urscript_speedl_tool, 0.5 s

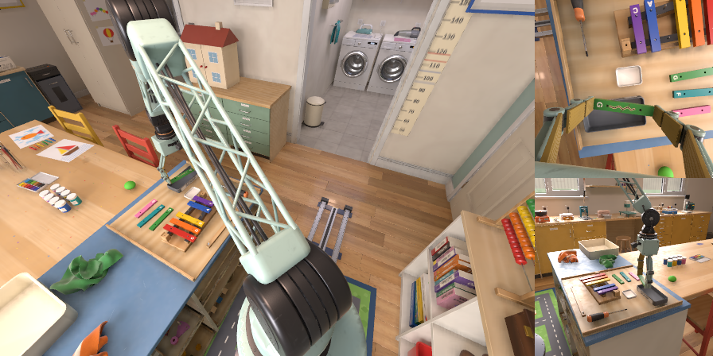R -461 779 844, 2 100 -3, -68 -1 -73, 138. Camera 1648, 0 69 72, 100 0 0

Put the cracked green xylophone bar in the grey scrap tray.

speedl(in_tool([-0.088, -0.036, 0.028, 0.00, -0.01, -0.49]), a=5)
rq_move(78)
